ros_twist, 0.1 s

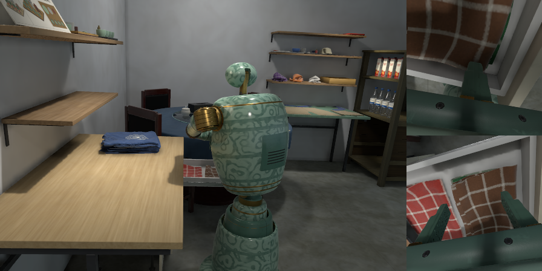R 525 -198 773, 3 4 -100, -57 -82 -5, 80. L 309 -136 678, 5 6 -100, -56 -83 -8, 0. Base. Camera -1005 1105 1397, 77 -59 -26, -60 -80 5

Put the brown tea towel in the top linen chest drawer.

right_twist: {linear: {x: 0.000, y: 0.000, z: 0.000}, angular: {x: 0.00, y: 0.00, z: 0.00}}
right_gripper: {position: 0.080}
left_twist: {linear: {x: -0.002, y: -0.003, z: -0.053}, angular: {x: 0.00, y: 0.00, z: 0.00}}
left_gripper: {position: 0.000}
cmd_vel: {linear: {x: 0.000, y: 0.000}, angular: {z: 0.00}}
